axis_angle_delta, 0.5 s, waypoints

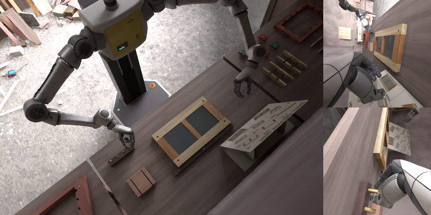R 495 -335 45, 67 -37 -64, 51 86 4, 8, tips 16 33 134, 17 67 136, 7 47 81, -11 43 71. L 719 335 174, 66 -24 -71, 34 94 0, 30, tips 15 -27 134, 25 -73 135, 6 -74 135, -11 -74 131. Base. Camera 1029 -380 1388, -40 23 -89, 62 78 -8

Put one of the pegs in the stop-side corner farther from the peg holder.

right position: 0.0 0.0 0.0; gripper: 0.0; thumb: 0.2 0.8 0.0; index: 0.1 -1.1 -0.1; middle: 0.0 0.0 0.0; ring: 0.0 0.0 0.0
left position: 0.0 0.0 0.0; gripper: 3.1; thumb: 0.0 0.1 0.0; index: 0.0 0.0 0.0; middle: 0.0 0.0 0.0; ring: 0.0 0.0 0.0
base: 0.0 0.0 0.0
